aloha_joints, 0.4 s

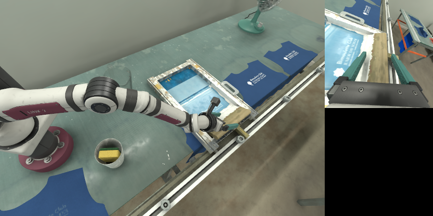R joints -12 74 54 101 22 35, 695 232 65, 71 48 -52, 67 -68 30, 76. Camera 444 -130 619, -5 56 -83, 99 15 5
[-0.218, 1.299, 0.944, 1.760, 0.383, 0.617, 0.95]

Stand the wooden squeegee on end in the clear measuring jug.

[-0.216, 1.370, 0.852, 1.712, 0.378, 0.670, 0.95]
